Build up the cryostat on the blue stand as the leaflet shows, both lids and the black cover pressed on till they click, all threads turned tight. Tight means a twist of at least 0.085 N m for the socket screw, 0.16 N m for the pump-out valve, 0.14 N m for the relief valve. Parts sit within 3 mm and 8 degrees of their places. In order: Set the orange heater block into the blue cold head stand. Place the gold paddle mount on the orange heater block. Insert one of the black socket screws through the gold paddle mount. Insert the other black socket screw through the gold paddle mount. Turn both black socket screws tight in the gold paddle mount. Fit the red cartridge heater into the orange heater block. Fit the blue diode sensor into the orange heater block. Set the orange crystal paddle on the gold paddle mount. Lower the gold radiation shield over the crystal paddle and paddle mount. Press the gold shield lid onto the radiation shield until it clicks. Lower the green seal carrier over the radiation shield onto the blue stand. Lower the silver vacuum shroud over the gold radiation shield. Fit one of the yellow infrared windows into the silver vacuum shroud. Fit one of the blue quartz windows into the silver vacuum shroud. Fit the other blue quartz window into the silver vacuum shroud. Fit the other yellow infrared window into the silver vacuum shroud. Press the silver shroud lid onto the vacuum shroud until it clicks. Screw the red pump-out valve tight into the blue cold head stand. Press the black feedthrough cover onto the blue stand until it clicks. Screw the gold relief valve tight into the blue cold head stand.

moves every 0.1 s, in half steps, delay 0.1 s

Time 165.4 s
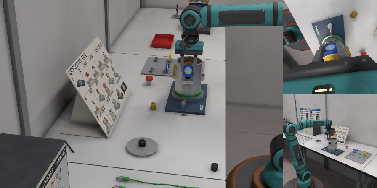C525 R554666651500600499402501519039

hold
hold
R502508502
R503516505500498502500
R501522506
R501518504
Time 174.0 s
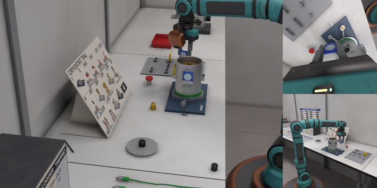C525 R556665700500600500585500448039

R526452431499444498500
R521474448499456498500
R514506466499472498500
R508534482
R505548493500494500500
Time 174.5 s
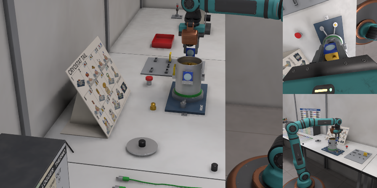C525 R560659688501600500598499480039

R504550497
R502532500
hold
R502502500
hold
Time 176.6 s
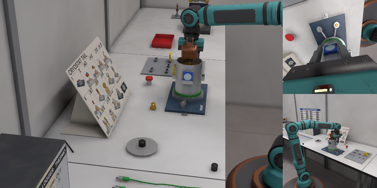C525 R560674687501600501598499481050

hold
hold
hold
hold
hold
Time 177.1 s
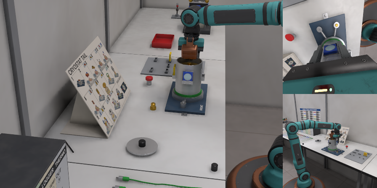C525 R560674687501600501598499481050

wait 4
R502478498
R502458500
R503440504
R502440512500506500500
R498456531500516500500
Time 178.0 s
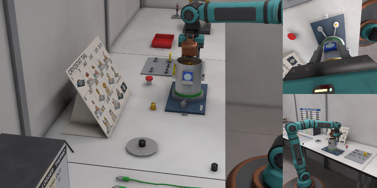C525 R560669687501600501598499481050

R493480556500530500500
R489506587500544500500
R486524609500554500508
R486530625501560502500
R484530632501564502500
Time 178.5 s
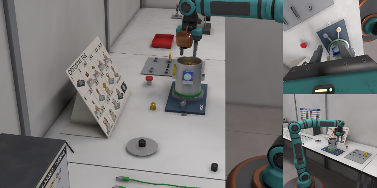C525 R558665700501600500592499460056

R483526635501566502500
R483526635501566502500
R484524633501566502500
R482522634501564501500
R482522633502564501500
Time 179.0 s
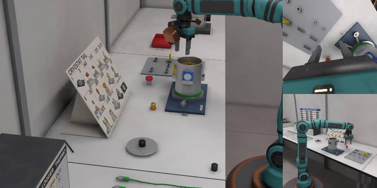C525 R554671728500600500563499422058

R482522635503564499500
R482520634503566499500
R482518634502568501500
R481516633502566501500
R484514625502564500500
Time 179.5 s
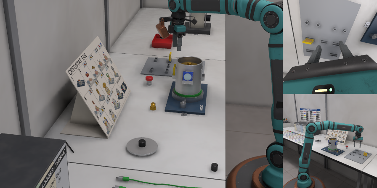C525 R550676756500600500520500402058

R487518605502554500500
R491524582502542502500
R493534549502526502500
R497542523
R501532506
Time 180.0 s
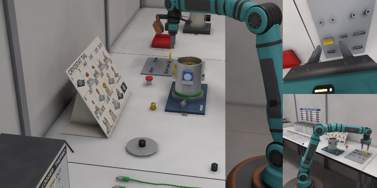C525 R547681778500600500483500401058

hold
R502504500500500500500
hold
hold
hold
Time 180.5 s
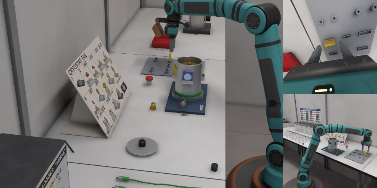C525 R547686779500600500481500402058

R502512500
R500530502
R501544504
R501546504
R502544500
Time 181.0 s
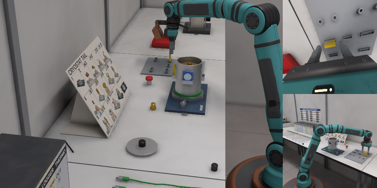C525 R547690779500600500481500402058

R502540498
R502526498
hold
hold
hold
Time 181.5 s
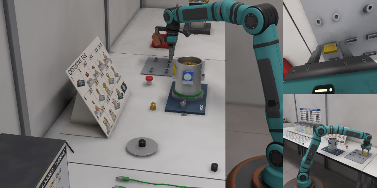C525 R546698779500600500481500402058

R502496500500500500460
R502498500500500500460
R502498500500500500460
R502498500500500500490
R502498500500500500490
R502498498500500500490
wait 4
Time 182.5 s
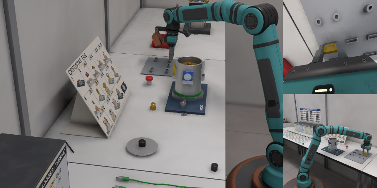C525 R546698779500600500481500402039

R502478500
R503458495
R510442480
R518438458
R529444425
R538452401
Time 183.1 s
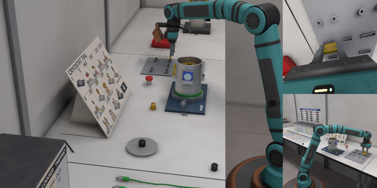C525 R548691777500600500481500402039

R545458382
R548460377
R550462377
R552462376
R552460376
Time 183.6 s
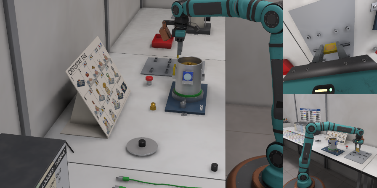C525 R556682754500600501481501402039

R552458378
R553456380
R553456380
R554456378498500498500
R554458378
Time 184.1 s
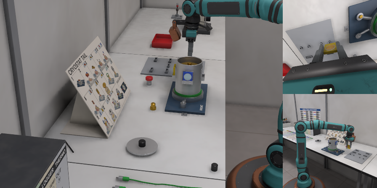C525 R567674729500600500481501402039

R552458378
R550458379
R546456375
R540456375
R531458372
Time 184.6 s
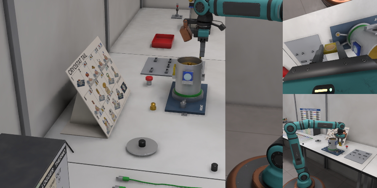C525 R577666703501600500482500402039

R521458372498498500500
R502462371
R486464379498500500500
R471480397
R467498421
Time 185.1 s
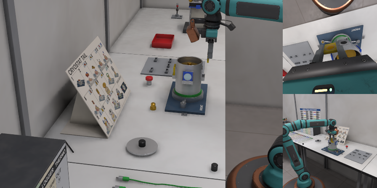C525 R580658677501600500482500402039

R475522452
R483542475
R492552491
R497550496500500502500
R502532500
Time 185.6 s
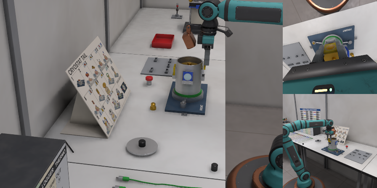C525 R575663666501600499482499402039

hold
hold
hold
R500508500
R498518500500502498500
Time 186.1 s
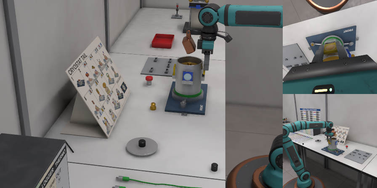C525 R575667666500600500482500402039

R498524500
R500522502
R502518502
R502514502
R504518499
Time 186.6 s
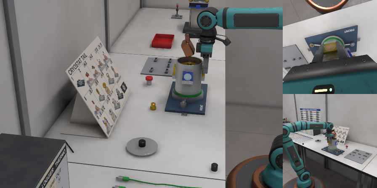C525 R574671666501600500481500402039

R504518499
R504512499
hold
hold
R504492499
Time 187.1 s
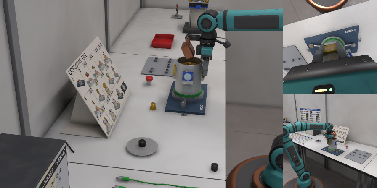C525 R575673666500600500481500402039

R504480499
R502468500
R502462500
R502472500500500502500
R502484500
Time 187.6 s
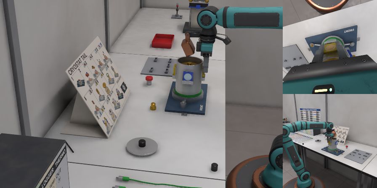C525 R575669666501600499481500402039

hold
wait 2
R502506500
R504516499500500498500
R504522499
R502522500
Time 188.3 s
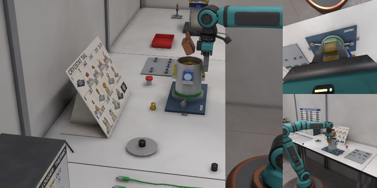C525 R575669666501600500481500402039

R502518500
R502518500
R502512500
hold
hold
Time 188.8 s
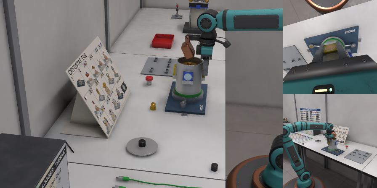C525 R575673666501600499481500402039

R502502500498500500511
hold
hold
hold
hold
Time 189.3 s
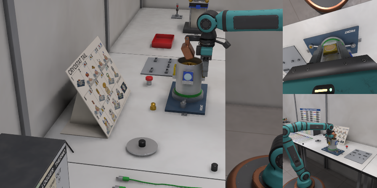C525 R575674666501600499481499402050

hold
hold
hold
hold
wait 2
R502476500
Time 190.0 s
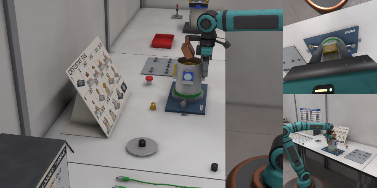C525 R575674666501600499481499402050

R502456500
R505438493
R507438482
R511458453502502500500
R509482423
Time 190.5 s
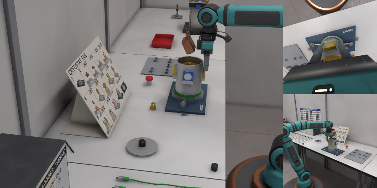C525 R575666665501600499481499402050

R497506393
R477520378500502500494
R454526373
R438528376498500502500
R424526381
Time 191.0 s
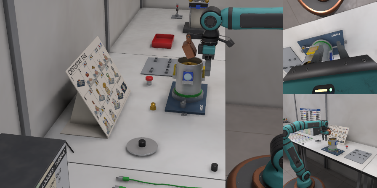C525 R573666644502600501479501402044

R417526385
R411526388
R410526388
R408526390
R406526391
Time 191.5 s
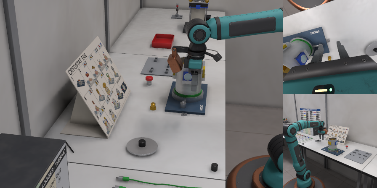C525 R555671620501600501480501402044

R405526393
R403526393
R403526393
R403526393498498502500
R403524395
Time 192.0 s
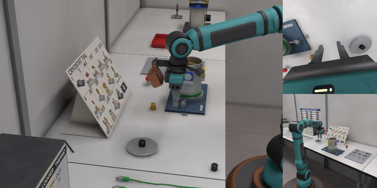C525 R535677598501600500480500402044

R401522396
R400522395
R403526399
R415532409
R430540424
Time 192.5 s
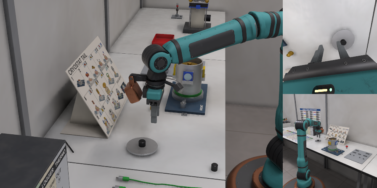C525 R515682576500600500481500402044

R454546450
R475546474
R492532491
R500516500
hold
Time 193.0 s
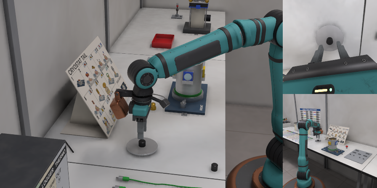C525 R505691566500600500481500402044

hold
hold
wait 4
R503510504500498500500
R503524504
R503536504
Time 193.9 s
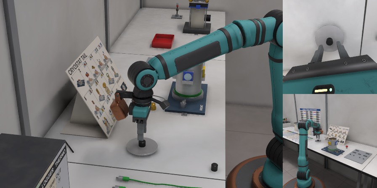C525 R505692566500600500481500402044

R502538502
R500536502
R502532502
R502522502
hold
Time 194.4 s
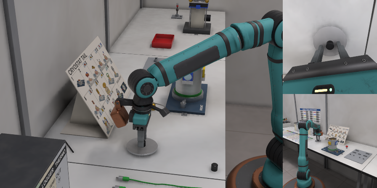C525 R505700566500600500482500402044

hold
hold
R500496502500500500460
R500498502500500500460
R500498502500500500462
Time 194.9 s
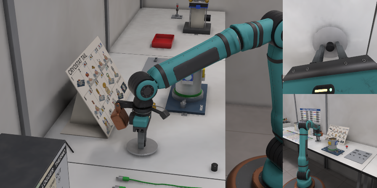C525 R505702566500600500482500402028

hold
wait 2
R503478504
R506456511
R519432535
R534418563
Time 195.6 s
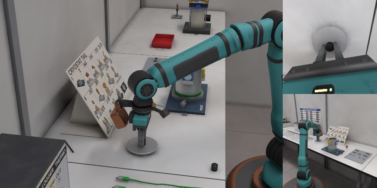C525 R505700567500600500482500402025

R547416589
R554418602
R557424609502500500500
R557424611
R557426611
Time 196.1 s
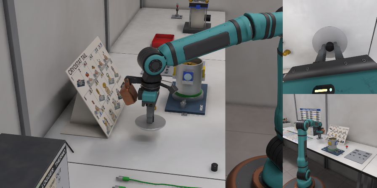C525 R514684583500600500482500402025

R558424611
R558424611
R558424611
R558424611
R557426611
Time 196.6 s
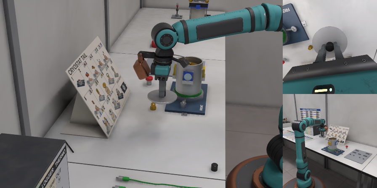C525 R525668606500600500482500402025

R558428613
R560430613
R561436617
R561442619
R563450620
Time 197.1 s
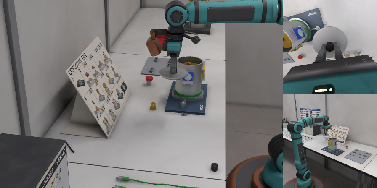C525 R537654630500600500482500402025

R564458622
R564468624
R564478624
R558494615
R551510600
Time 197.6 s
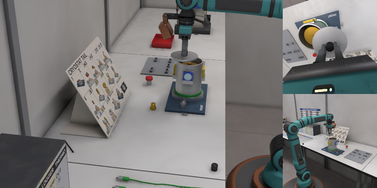C525 R550646655500600500482500402025

R535528569500500502500
R522538539
R509530517
R505516505502500500500
R502502502
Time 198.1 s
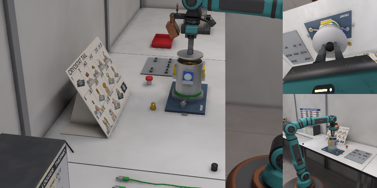C525 R557652669499600500482500402025

hold
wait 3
R502498498
hold
hold
hold
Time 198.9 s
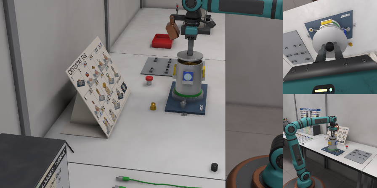C525 R557653669500600500482500402025

R502506500
R502514500
R502518500498500502500
R502518500
R502516500
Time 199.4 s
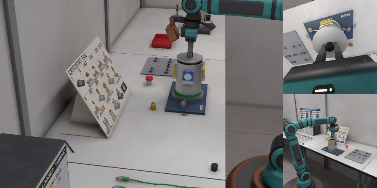C525 R557655670499600500482500402025

R502514498
hold
hold
R502502500
hold
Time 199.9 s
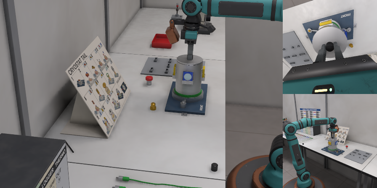C525 R557657669499600500482500402025

hold
R502492500
R502484500
R502476500
R502472500
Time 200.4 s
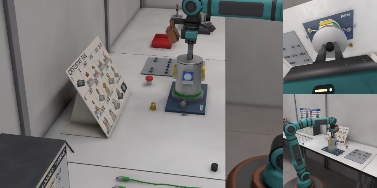C525 R557656669499600500482499402025

R502478500
hold
hold
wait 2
R502506500
R504514499
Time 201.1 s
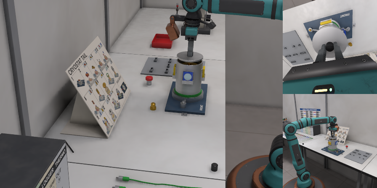C525 R557653669499600500482499402025

R504520499
R504520499
hold
hold
hold
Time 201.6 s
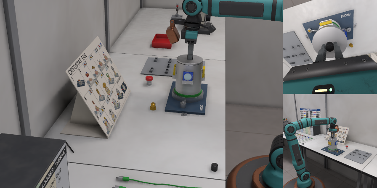C525 R557657669499600500482499402025

R502506500500500500500
R502512500
R502518500
R502524500
R502528500
R504532499
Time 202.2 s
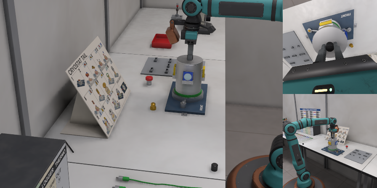C525 R557658669499600500482500402025

R504532499
R502530500
hold
hold
R502520500
R502512500
R502504500
R502500500500502498511
R502498500
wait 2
R504498499
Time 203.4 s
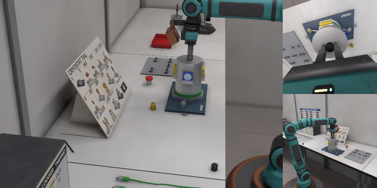C525 R557658669499600500481500402025

hold
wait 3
R502498500
hold
hold
R502478500
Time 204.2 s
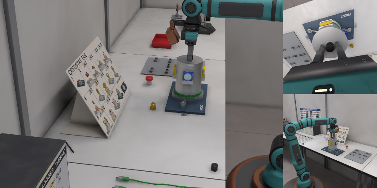C525 R557658669499600500481500402036

R502460500498498500500
R496442503498496500500
R489442508497490496500
R471454522495480493500
R453472534492468487500
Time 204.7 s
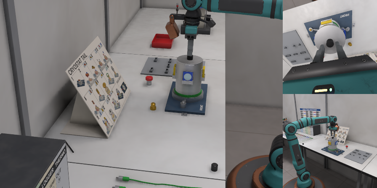C525 R557651670499600499483499401036

R433490552491454481500
R418504564492442475518
R414522574497434472500
R415540577502432472500
R423558575508430475500
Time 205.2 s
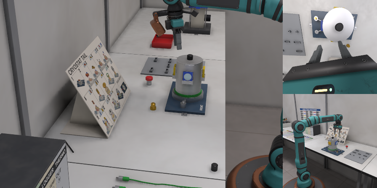C525 R543649681514599496516494401054

R429572572512430476500
R434584569516428480500
R434590566520428483500
R436594564522426488500
R438594560523428490500
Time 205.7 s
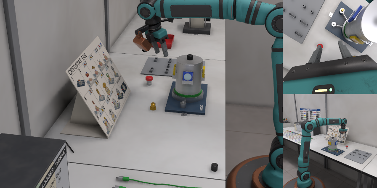C525 R527664696528595516561495421054

R444592552521436493500
R455588540517448496500
R473578524512466499500
R488562512
R499536503
